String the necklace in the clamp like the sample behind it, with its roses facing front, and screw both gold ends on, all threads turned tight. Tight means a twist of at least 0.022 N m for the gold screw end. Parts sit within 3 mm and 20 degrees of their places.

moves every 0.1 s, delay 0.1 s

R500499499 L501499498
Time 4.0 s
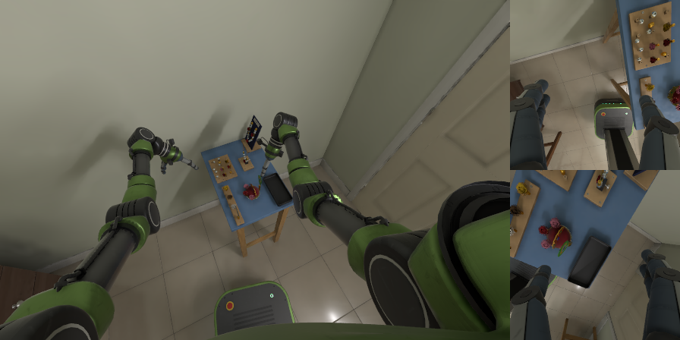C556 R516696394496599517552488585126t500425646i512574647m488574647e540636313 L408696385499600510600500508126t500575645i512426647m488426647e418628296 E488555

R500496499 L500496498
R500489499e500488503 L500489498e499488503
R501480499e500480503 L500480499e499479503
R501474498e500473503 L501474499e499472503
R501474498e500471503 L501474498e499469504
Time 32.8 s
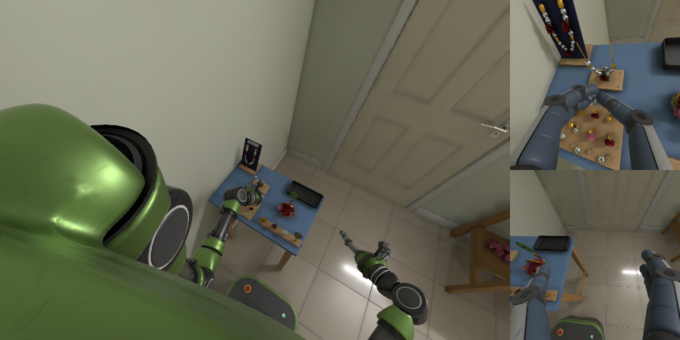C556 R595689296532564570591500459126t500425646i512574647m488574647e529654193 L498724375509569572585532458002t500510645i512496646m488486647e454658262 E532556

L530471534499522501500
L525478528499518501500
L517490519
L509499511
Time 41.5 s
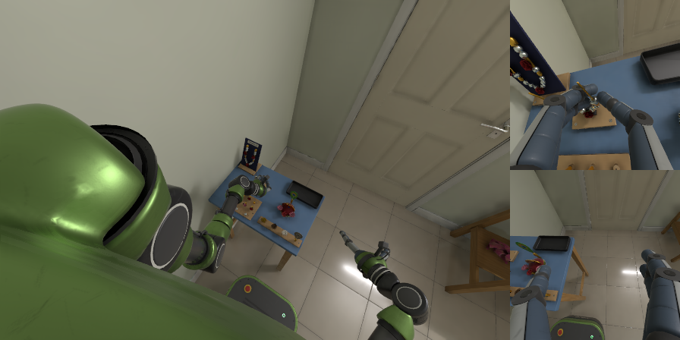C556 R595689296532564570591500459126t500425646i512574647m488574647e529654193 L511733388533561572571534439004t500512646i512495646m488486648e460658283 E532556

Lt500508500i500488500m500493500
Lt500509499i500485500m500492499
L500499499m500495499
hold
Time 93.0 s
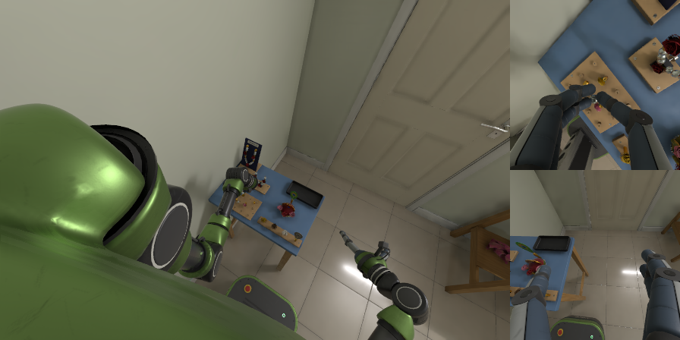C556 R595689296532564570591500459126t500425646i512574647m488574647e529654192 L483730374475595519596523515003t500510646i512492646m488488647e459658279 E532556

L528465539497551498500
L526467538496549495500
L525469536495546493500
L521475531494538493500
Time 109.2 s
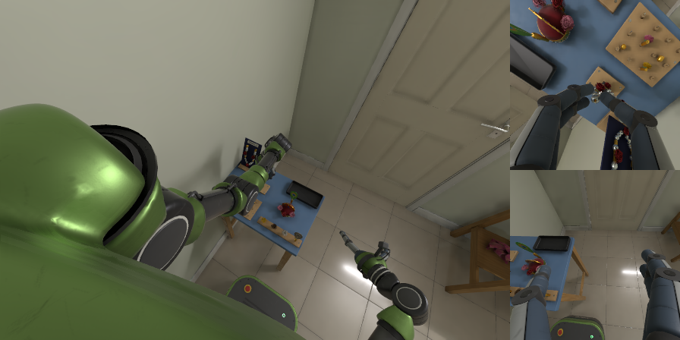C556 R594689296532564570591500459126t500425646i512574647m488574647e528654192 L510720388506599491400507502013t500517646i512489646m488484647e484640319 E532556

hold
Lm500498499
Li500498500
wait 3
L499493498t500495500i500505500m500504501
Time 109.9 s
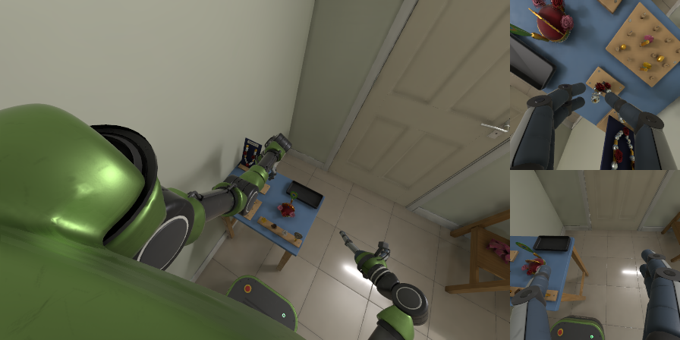C556 R594689296532564570591500459126t500425646i512574647m488574647e528654192 L510720388506599491400507502028t500523646i512478647m488478646e484640319 E532556

L498488497502499499500
L496488494507495495500m500505500
L494492491513490490500t500497499i500502499m500502499
L491497486518481485500t500499500i500501500m500502500
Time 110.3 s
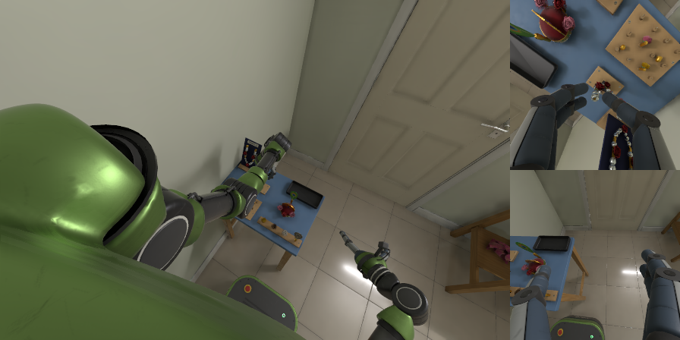C556 R594689296532564570591500459126t500425646i512574647m488574647e528654192 L510718387508599494400508501020t500519646i512482647m488482647e482642316 E532556

L489499482520473481500m500501500
L488502480518465479500
L487505479515460478500
L488508479510456479500
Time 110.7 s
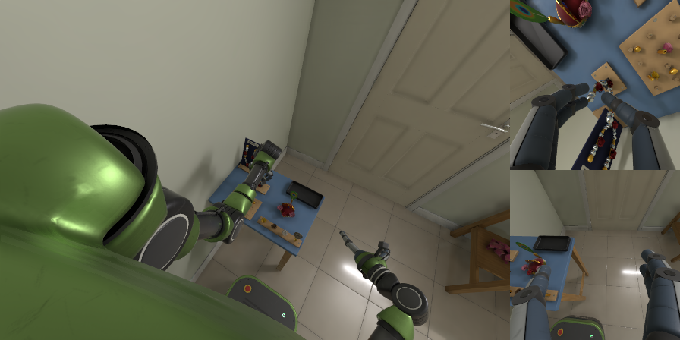C556 R595689296532564570591500459126t500425646i512574647m488574647e528654192 L507718383525595518407529478017t500518646i512483647m488483647e471653300 E532556

L488511479505454479500
L490513481501453481500
L490515482497452482500
L491517484494451484500
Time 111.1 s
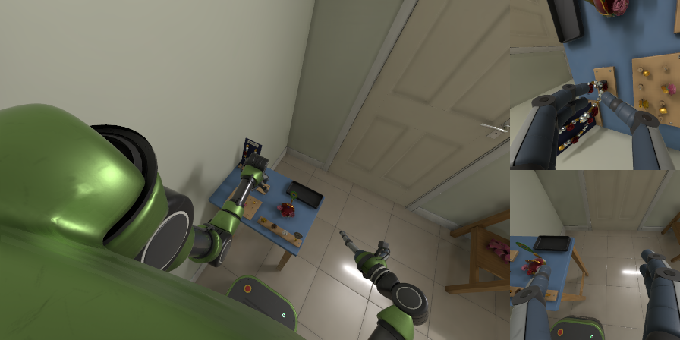C556 R595689296532564570591500459126t500425646i512574647m488574647e529654192 L504721377531586541437551441017t500518646i512483647m488483647e463657286 E532556

L492518485491451485500
L493518486489452487500
L493519487487452488500
L494518489484453489500
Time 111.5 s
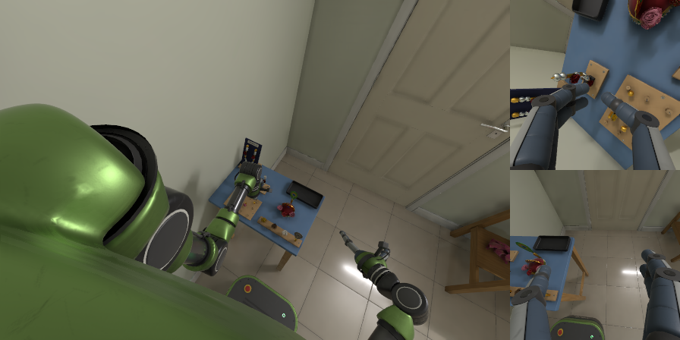C556 R595689296532564570591500459126t500425646i512574647m488574647e529654193 L501727373520585549487552415017t500518646i512483647m488483647e461658281 E532556

L494518490482453490500
L494517491479454491500
L494517491478455492500
L495516492476457494500
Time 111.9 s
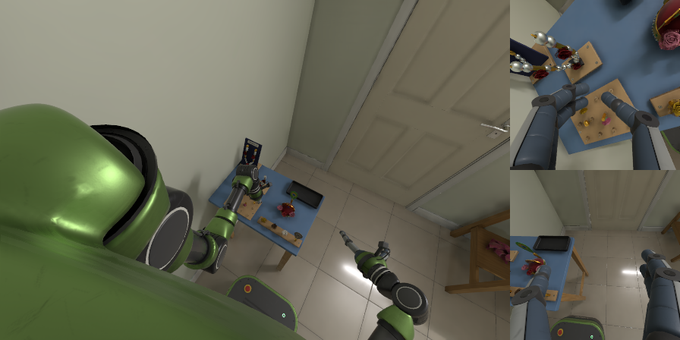C556 R595689296532564570591500459126t500425646i512574647m488574647e529654193 L499733370507592539539533414017t500518646i512483647m488483647e461658283 E532556

L495515493475459495500
L496513495476465496500
L497512496479472498500
L498512497485481499500
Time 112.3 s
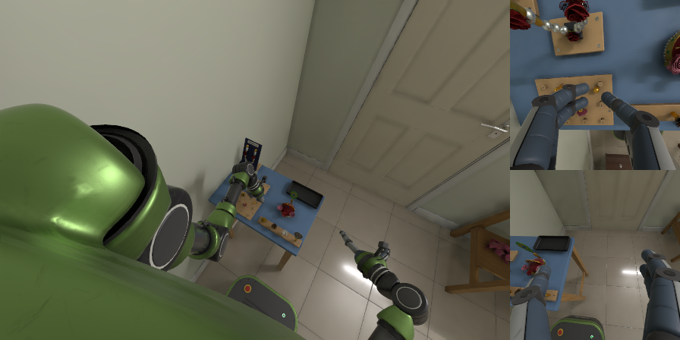C556 R595689296532564570591500459126t500425646i512574647m488574647e529654192 L497738367500599514576509436017t500518646i512483647m488483647e462656291 E532556

L498512497
L499509498496495500500
hold
hold
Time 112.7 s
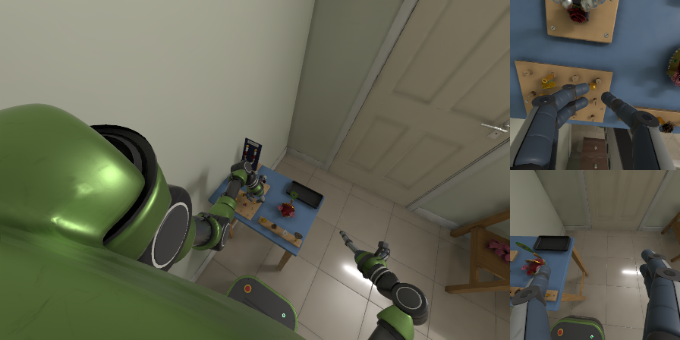C556 R595689296532564570591500459126t500425646i512574647m488574647e528654192 L497742366500600500586500449017t500518646i512483647m488483647e463655296 E532556

hold
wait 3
L500506499
L500512498
L500516498
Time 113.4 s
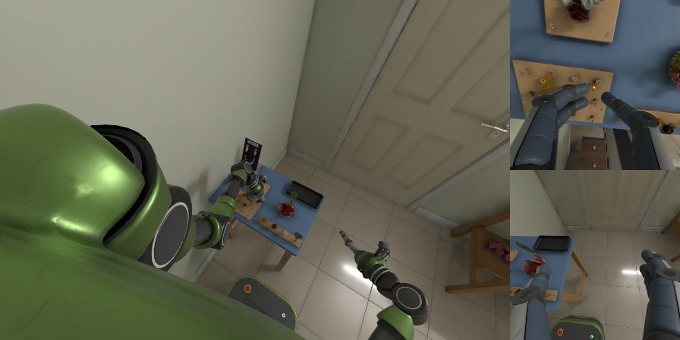C556 R595689296532564570591500459126t500425646i512574647m488574647e529654192 L497743366500600500586500449017t500518646i512483647m488483647e463654297 E532556

L499516499501501499500
L499513500
L499511499
L500507499
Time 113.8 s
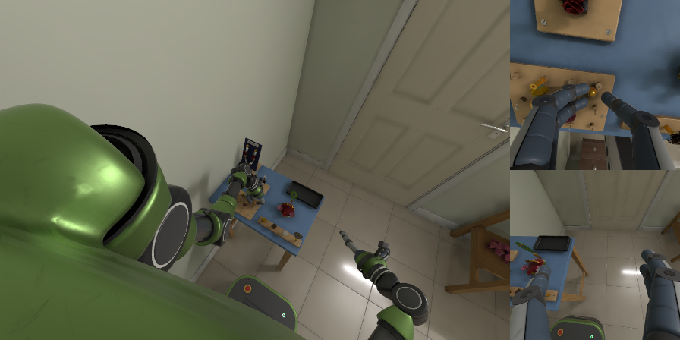C556 R595689296532564570591500459126t500425646i512574647m488574647e528654192 L497749366500600500586500449017t500518646i512483647m488483647e463654300 E532556

L500505499
hold
hold
Li500497501
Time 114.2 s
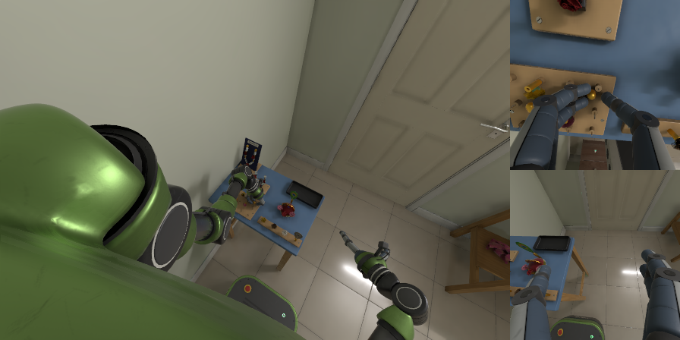C556 R595689296532564570591500459126t500425646i512574647m488574647e528654193 L497751366500600501586500449016t500518646i512486646m488483647e464653301 E532556

Li500496501
Li500495501
Li500494502
Lt500494500i500502501m500505500
Li500503501
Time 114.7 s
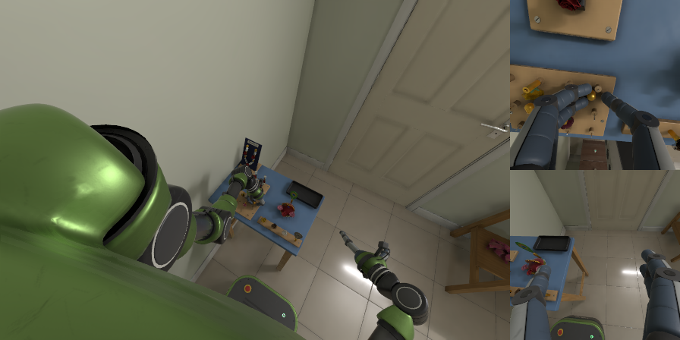C556 R595689296532564570591500459126t500425646i512574647m488574647e528654193 L497751366500600501586500449015t500518646i512487646m488483647e464653301 E532556

Lt500494500i500504501m500505500
Lt500494500i500505500m500506500
Lt500494500i500506500m500505500
Lt500499500i500506500m500506500
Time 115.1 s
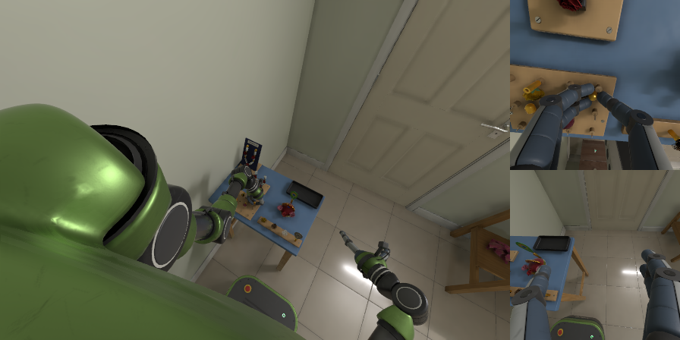C556 R595689296532564570591500459126t500425646i512574647m488574647e529654192 L497751366501600500586500449004t500511646i512491647m488489647e464653301 E532556

Lt500496498i500502499m500502499
Lt500493496i500504497m500504497
L499499499
L500496499t500493497i500504498m500505498
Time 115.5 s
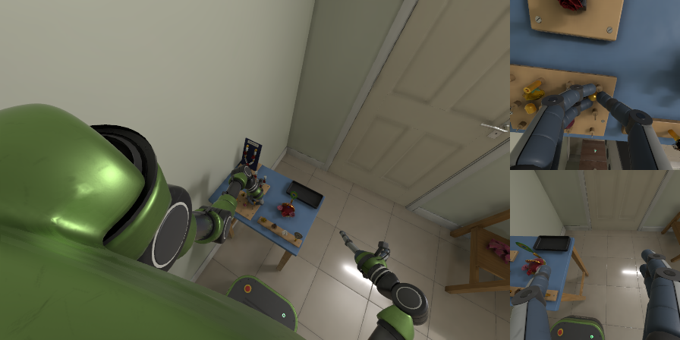C556 R595689296532564570591500459126t500425646i512574647m488574647e529654192 L497751366500600500586500449001t500510645i512493647m488490647e464653301 E532556

L500492499t500494498m500506498
L500488499
L500484499
L499481499
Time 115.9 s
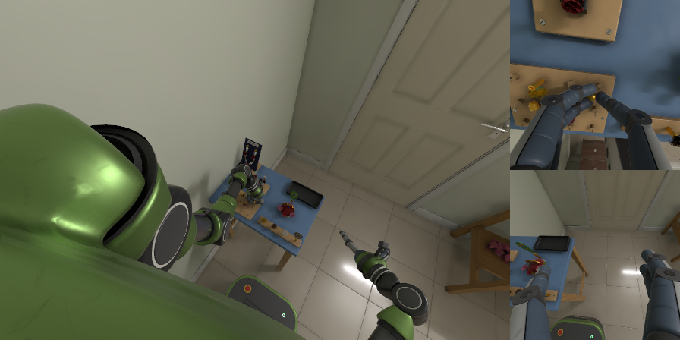C556 R595689296532564570591500459126t500425646i512574647m488574647e528654192 L497748366500600500586500449000t500509645i512493646m488490647e463654300 E532556

L499483499
hold
L500494499
hold
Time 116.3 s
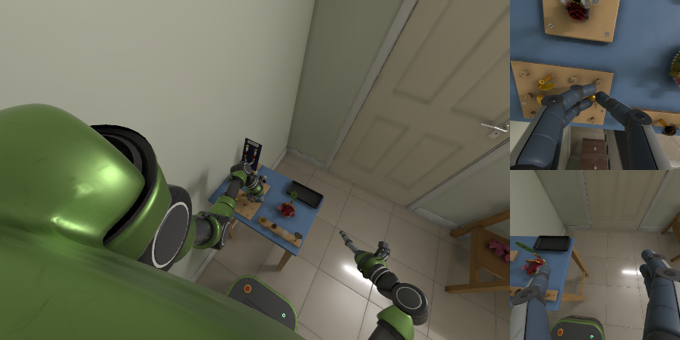C556 R595689296532564570591500459126t500425646i512574647m488574647e529654192 L497744366500600501586500449000t500509645i512493646m488490647e463654297 E532556

hold
hold
L500488501
L500476506500499500500
L501463518500498500500
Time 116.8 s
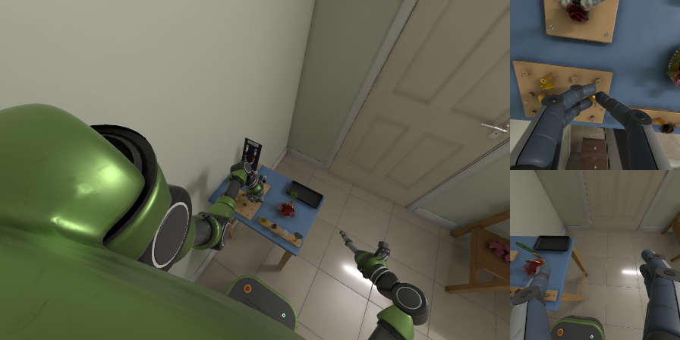C556 R595689296532564570591500459126t500425646i512574647m488574647e528654192 L497742366500600500586500449000t500509645i512493646m488490647e463655297 E532556

L502455529500498500500
L503450539500497500500
L504450545500497501500
L504453549500497501500
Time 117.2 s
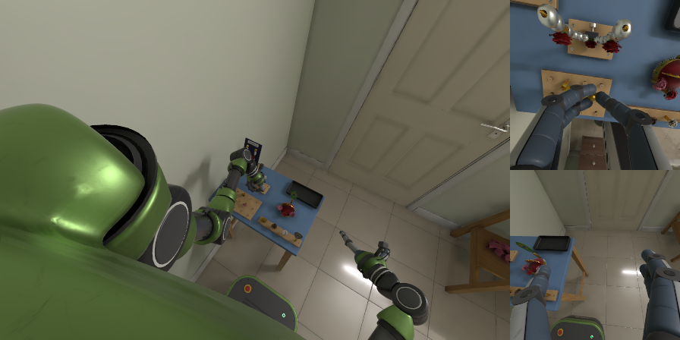C556 R595689296532564570591500459126t500425646i512574647m488574647e529654192 L498728376500600500587500451000t500509645i512493646m488490647e463653301 E532556

L504458550500497501500
L503467545
L502477536501498500500m500507497
L501490523
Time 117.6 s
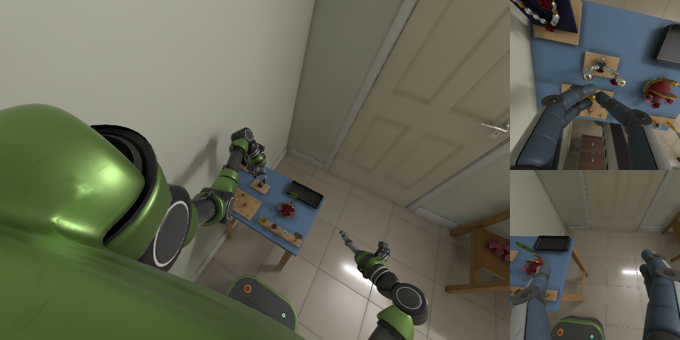C556 R595689296532564570591500459126t500425646i512574647m488574647e528654192 L499715391499600500589501454000t500509645i512493646m488490647e466647314 E532556

L501500512
L500504504t500494498i500504499m500506499
hold
hold
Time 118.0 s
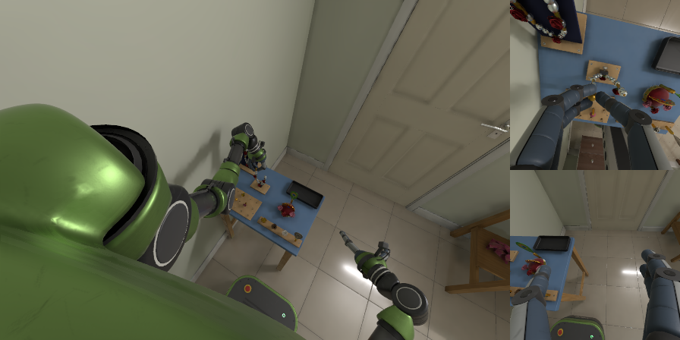C556 R595689296532564570591500459126t500425646i512574647m488574647e528654192 L499715396500600501589501454000t500509645i512493646m488490647e467644320 E532556

hold
hold
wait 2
L500501498
L501504498
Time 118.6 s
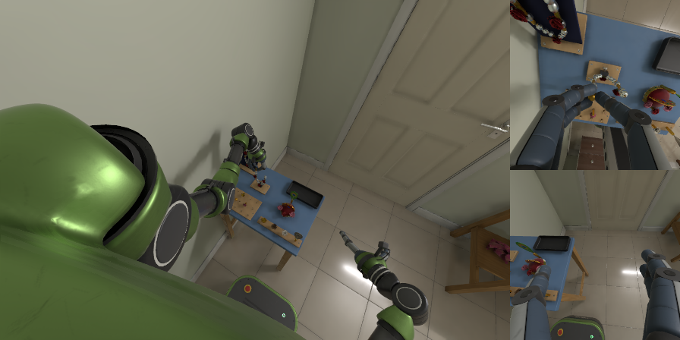C556 R595689296532564570591500459126t500425646i512574647m488574647e528654192 L499715396500600501589501454000t500509645i512494646m488490648e467644320 E532556

L501505498499499500500
L501505499
L500504499
L500503499
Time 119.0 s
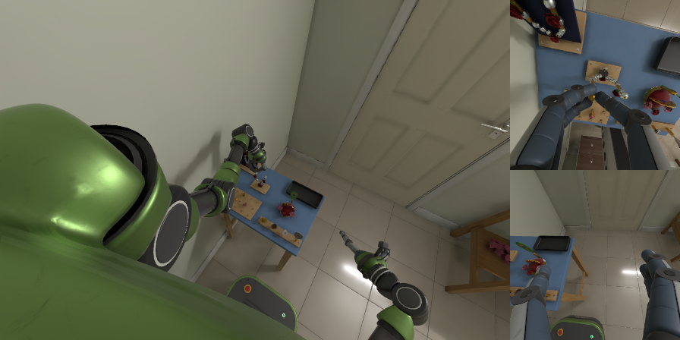C556 R595689296532564570591500459126t500425646i512574647m488574647e528654192 L500717396500600500589501455000t500509645i512494646m488490648e467643320 E532556

L500502499
L500501499
hold
hold
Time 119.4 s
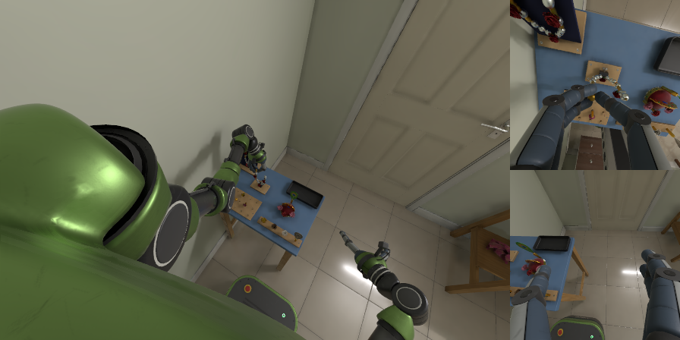C556 R595689296532564570591500459126t500425646i512574647m488574647e528654192 L500717396500600500589501455000t500508645i512494646m488490648e467643321 E532556

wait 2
L499501499500501500500
L499501498500508500500
L499500498500517500500
L499500498500530500500
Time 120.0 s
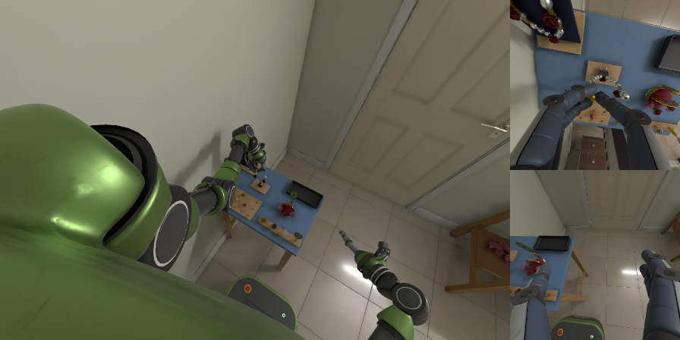C556 R595689296532564570591500459126t500425646i512574647m488574647e528654192 L499717396499600500587501451000t500508645i512494646m488490648e467643322 E532556

L499500497500541500500
L498501497500553500500
L498501497500561500500
L497500498500567500500
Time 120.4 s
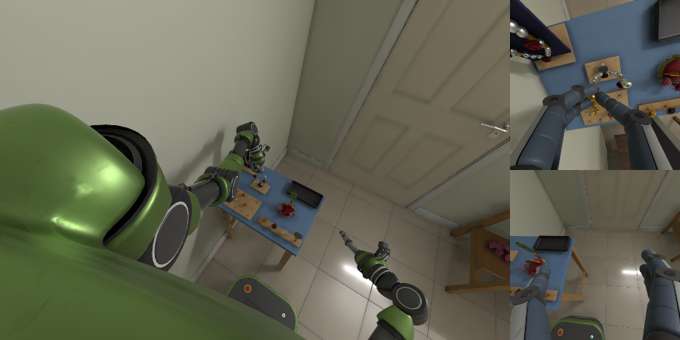C556 R595689296532564570591500459126t500425646i512574647m488574647e528654192 L499718396499600501556502417000t500509645i512495646m488490647e470638328 E532556

L497500498499570500500
L497500498499571501500
L496500499499571501500
L496500499499571501500
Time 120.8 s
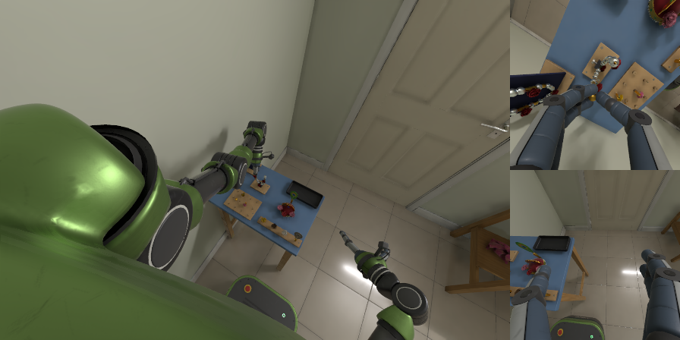C556 R595689296532564570591500459126t500425646i512574647m488574647e528654192 L498718396501600502482502402000t500509645i512495646m488491647e476630336 E532556

L497500500499571501500
L497500501499571501500
L497500501500571501500
L498500502500572501500
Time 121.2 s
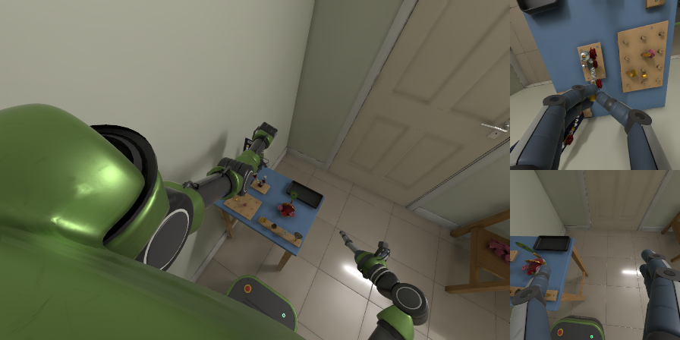C556 R595689296532564570591500459126t500425646i512574647m488574647e528654192 L498718396502600501418502443000t500509645i512495646m488491647e480632331 E532556

L498500502501572501500
L499500502501572501500
L499500502501571501500
L500500502501571501500
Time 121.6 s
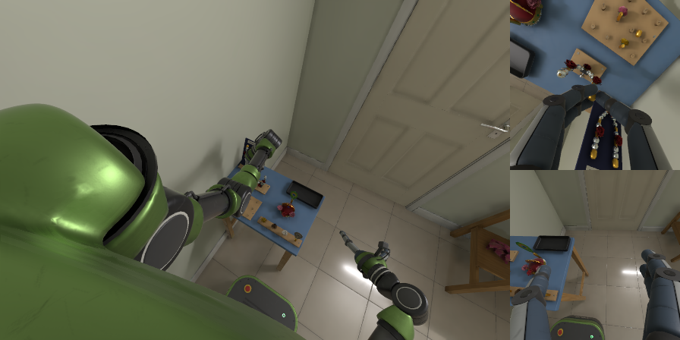C556 R595689296532564570591500459126t500425646i512574647m488574647e528654193 L497718397502600499402502519000t500509645i512495646m488491647e479642319 E532556

L501500502501571501500
L501500502501572501500
L502500501502570500500
L502500501502565500500
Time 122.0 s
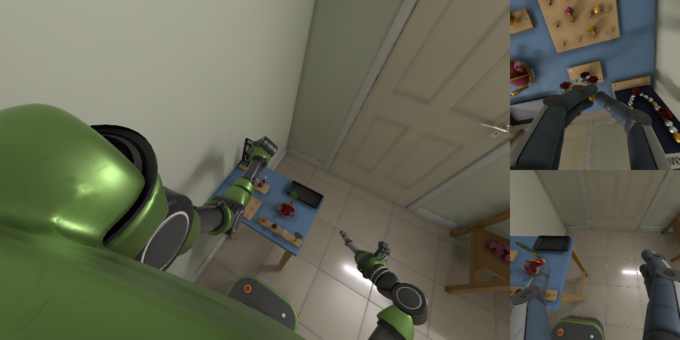C556 R595689296532564570591500459126t500425646i512574647m488574647e529654192 L498718398501600497445503584000t500509645i512495646m488491647e473650307 E532556

L502500501502557499500
L501500500502546499500
L501500500502536499500
L501500500502523500500
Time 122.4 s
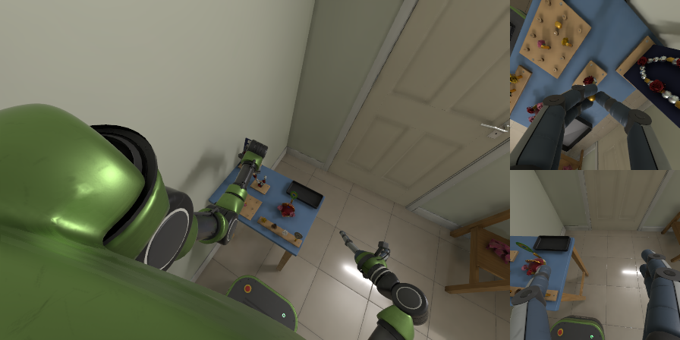C556 R595689296532564570591500459126t500425646i512574647m488574647e529654192 L498718398500600498504502600000t500509645i512495646m488491647e468653301 E532556

hold
hold
hold
hold
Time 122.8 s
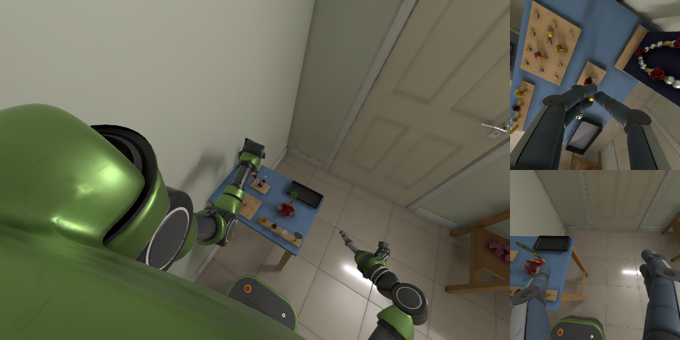C556 R595689296532564570591500459126t500425646i512574647m488574647e529654192 L498718398499600499518501598000t500508645i512495646m488490648e467653300 E532556

hold
Lt500496498i500502499m500504498
Lt500501499i500497499m500500498
Lt500507500i500491500m500495499
Lt500509501i500490501m500494500
Lt500508501i500489501m500494500
Li500491501m500495500
